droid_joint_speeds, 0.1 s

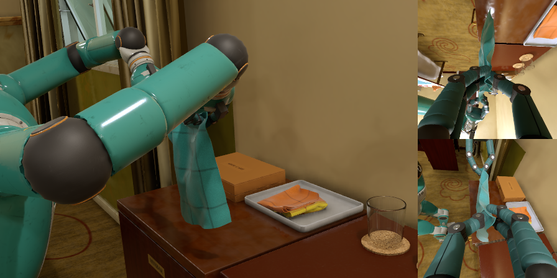R joints -13 99 52 111 147 -65 23, 407 -271 319, 24 79 -56, 97 -14 21, 0, tips 0 -2 145, 12 6 147, -12 2 147. L joints 118 55 -67 111 110 -56 -95, 422 -86 286, 3 -66 -75, 100 2 3, 0, tips 0 8 146, 12 -3 146, -12 -4 148. Torso joints 421. Base. Camera -33 -1063 520, 48 84 -26, 86 -51 -7

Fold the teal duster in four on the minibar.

[-0.13, -0.18, 0.03, 0.07, 0.03, 0.16, 0.33, 1.00, 0.000, 0.000, 0.000, 0.000, 0.000, 0.000, 0.000, 0.000, 0.000, 0.11, -0.10, -0.01, -0.15, 0.06, -0.18, -0.02, 1.00, 0.000, 0.000, 0.000, 0.000, 0.000, 0.000, 0.000, 0.000, 0.000, 0.000, 0.000, 0.000, 0.00]
